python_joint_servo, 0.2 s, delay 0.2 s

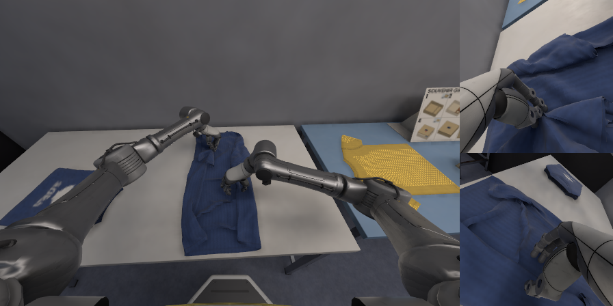R joints 43 39 -60 118 65 -66 -15, 493 -26 38, 0 -7 -100, -3 100 -7, 41, tips 14 22 134, 26 80 136, 6 79 135, -11 79 131. L joints 59 25 -50 62 74 -65 -32, 759 97 32, -5 13 -99, -37 92 14, 0, tips 20 -56 131, 29 -59 137, 5 -41 129, -11 -52 131. Torso joints 746. Base. Head 0 46. Camera 137 0 645, 69 0 -72, 0 -100 0
right.servo_j([0.757, 0.675, -1.042, 2.066, 1.143, -1.155, -0.268])
right.gripper.move(0.041)
right.move_thumb(0.014, 0.022, 0.134)
right.move_index(0.026, 0.080, 0.136)
right.move_middle(0.006, 0.079, 0.135)
right.move_ring(-0.011, 0.079, 0.131)
left.servo_j([1.035, 0.441, -0.880, 1.080, 1.299, -1.135, -0.552])
left.gripper.move(0.000)
left.move_thumb(0.020, -0.056, 0.131)
left.move_index(0.029, -0.059, 0.137)
left.move_middle(0.005, -0.041, 0.129)
left.move_ring(-0.011, -0.052, 0.131)
torso.move(0.746)
base.move(0.000, 0.000, 0.000)
head.move(0.002, 0.804)

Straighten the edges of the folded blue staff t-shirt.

right.servo_j([0.725, 0.698, -1.039, 2.071, 1.143, -1.126, -0.297])
right.gripper.move(0.040)
right.move_index(0.025, 0.079, 0.136)
right.move_ring(-0.011, 0.080, 0.131)
left.servo_j([1.035, 0.441, -0.880, 1.079, 1.299, -1.135, -0.553])
left.move_thumb(0.023, -0.082, 0.115)
left.move_index(0.018, -0.030, 0.123)
left.move_middle(0.005, -0.040, 0.129)
head.move(0.003, 0.804)
